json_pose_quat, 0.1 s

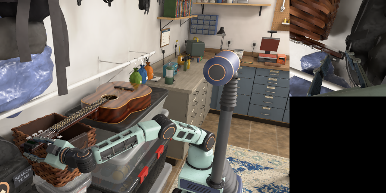R 615 568 1056, 99 -7 -13, -2 80 -60, 57. Camera -148 1193 1622, 37 -86 -35, -91 -41 3
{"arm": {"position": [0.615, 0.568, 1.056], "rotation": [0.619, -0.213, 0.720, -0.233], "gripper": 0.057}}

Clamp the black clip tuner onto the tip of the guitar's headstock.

{"arm": {"position": [0.621, 0.567, 1.056], "gripper": 0.045}}
